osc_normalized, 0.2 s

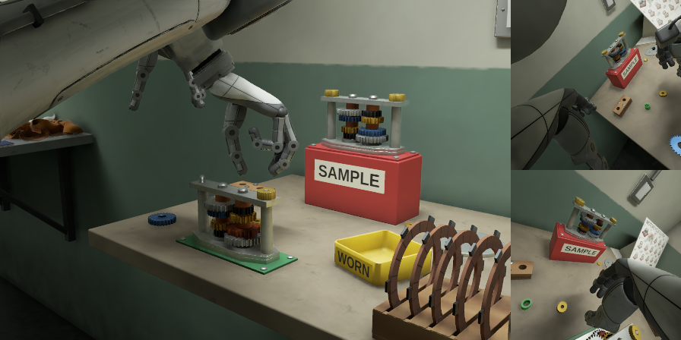R 573 223 113, 0 0 -100, 95 -32 0, 32, tips 15 26 134, 25 75 136, 7 75 135, -11 43 71. L 500 480 189, 0 0 -100, -100 0 0, 104, tips 9 10 133, 25 -112 135, 6 -113 135, -11 -113 131. Camera 236 -559 303, 38 90 -23, 92 -39 -1

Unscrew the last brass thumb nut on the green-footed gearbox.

[-0.024, -0.075, 0.063, -0.002, 0.001, -0.195, 0.38, 0.000, 0.000, 0.000, 0.000, 0.000, 0.000, 0.000, 0.000, 0.000, 0.000, 0.000, 0.000, 0.000, 0.000, 0.000, 0.000, 0.000, 0.000, -1.00, 0.000, 0.000, 0.000, 0.000, 0.000, 0.000, 0.000, 0.000, 0.000, 0.000, 0.000, 0.000]
